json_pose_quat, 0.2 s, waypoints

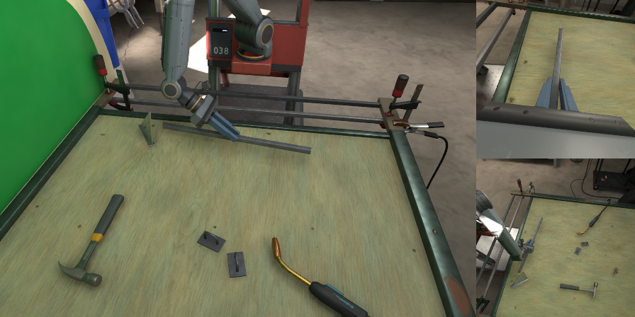R 539 -22 58, 10 78 -62, 99 -13 0, 19. Camera 1440 112 793, -73 -10 -68, -14 99 0
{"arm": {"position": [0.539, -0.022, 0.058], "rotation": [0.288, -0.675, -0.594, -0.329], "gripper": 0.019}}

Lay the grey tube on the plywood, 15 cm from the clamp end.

{"arm": {"position": [0.555, -0.032, 0.039], "rotation": [0.287, -0.679, -0.590, -0.329], "gripper": 0.000}}
